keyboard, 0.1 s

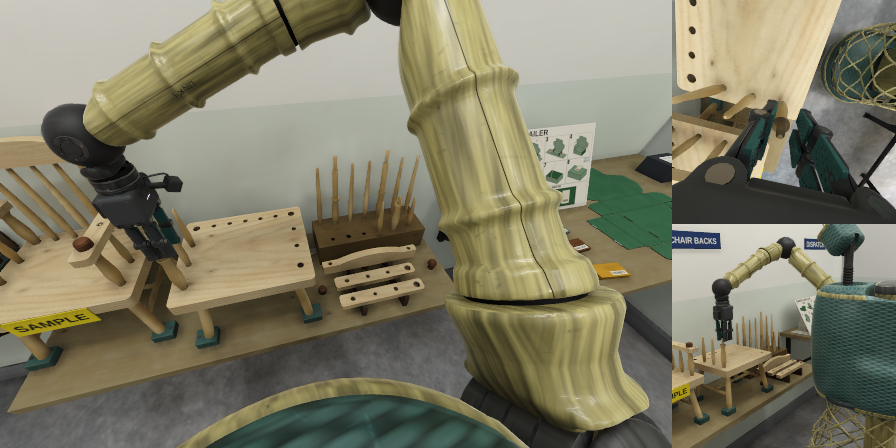R -358 390 357, 0 100 0, 24 0 -97, 27. Base. Head -24 43. Camera 780, 0 68 73, 100 0 0

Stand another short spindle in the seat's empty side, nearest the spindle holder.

> d5 r18 w4
